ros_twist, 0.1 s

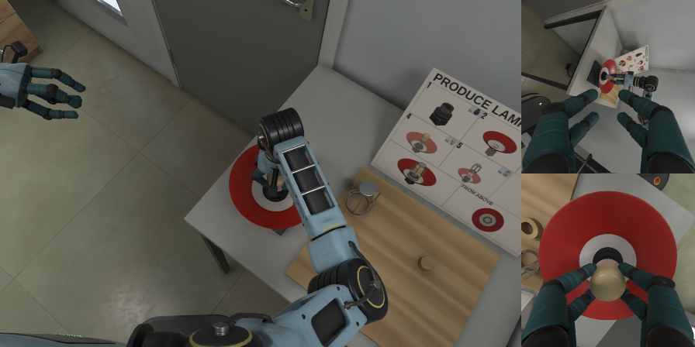R 467 -319 139, -1 1 -100, 18 98 0, 27, tips 18 -22 130, 19 21 131, -19 19 130, -19 -20 131. L 559 80 335, -5 -86 -51, -1 -51 86, 26, tips 18 21 131, 19 -21 131, -19 -21 131, -19 21 131. Base. Camera 113 -276 981, 40 -1 -92, -3 -100 -1

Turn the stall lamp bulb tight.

right_twist: {linear: {x: 0.000, y: 0.000, z: 0.000}, angular: {x: 0.00, y: 0.00, z: 0.00}}
right_gripper: {position: 0.032}
right_thumb: {thumb_x: 0.002, thumb_y: -0.022, thumb_z: 0.001}
right_index: {index_x: 0.000, index_y: 0.022, index_z: 0.001}
right_middle: {middle_x: 0.000, middle_y: 0.022, middle_z: 0.000}
right_ring: {ring_x: 0.000, ring_y: -0.013, ring_z: 0.001}
left_twist: {linear: {x: 0.000, y: 0.000, z: 0.000}, angular: {x: 0.00, y: 0.00, z: 0.00}}
left_gripper: {position: 0.025}
left_thumb: {thumb_x: 0.000, thumb_y: 0.000, thumb_z: 0.000}
left_index: {index_x: 0.000, index_y: 0.000, index_z: 0.000}
left_middle: {middle_x: 0.000, middle_y: 0.000, middle_z: 0.000}
left_ring: {ring_x: 0.000, ring_y: 0.000, ring_z: 0.000}
cmd_vel: {linear: {x: 0.000, y: 0.000}, angular: {z: 0.00}}
